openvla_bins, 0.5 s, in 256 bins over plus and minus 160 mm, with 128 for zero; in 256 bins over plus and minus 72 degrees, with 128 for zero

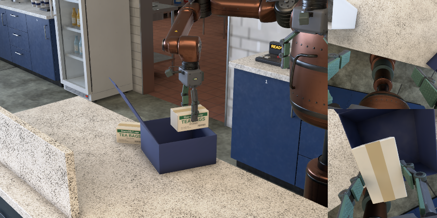R 101 14 1830, 1 93 36, -34 -34 88, 79. L 401 -100 1304, 2 93 36, -66 -26 70, 138. Camera 880, -2 -93 -36

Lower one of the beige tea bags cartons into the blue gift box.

131 192 152 128 129 128 144 128 128 128 128 128 128 255
